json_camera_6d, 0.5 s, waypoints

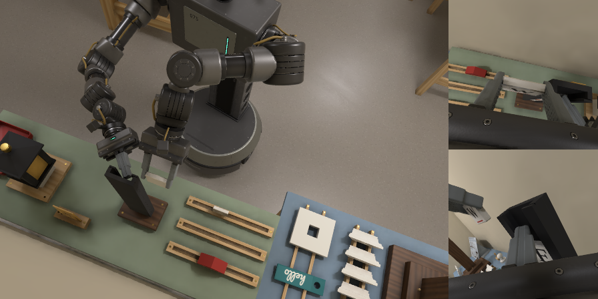R -269 67 903, 37 85 -39, -90 43 8, 0. L -170 73 825, -29 86 42, -93 -35 8, 57. Base. Camera 1227, 7 -41 -91
{"right": {"position": [-0.269, 0.067, 0.903], "rotation": [-0.233, -0.323, -0.917, -0.901, 0.426, 0.079], "gripper": 0.000}, "left": {"position": [-0.170, 0.073, 0.825], "rotation": [-0.214, 0.367, -0.905, -0.933, -0.353, 0.078], "gripper": 0.057}, "base": [0.000, 0.000, 0.000]}

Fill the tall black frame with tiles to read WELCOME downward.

{"right": {"position": [-0.270, 0.067, 0.904], "rotation": [-0.234, -0.323, -0.917, -0.901, 0.426, 0.079], "gripper": 0.000}, "left": {"position": [-0.260, 0.047, 0.821], "rotation": [-0.213, 0.349, -0.913, -0.932, -0.352, 0.083], "gripper": 0.047}, "base": [0.000, 0.000, 0.001]}
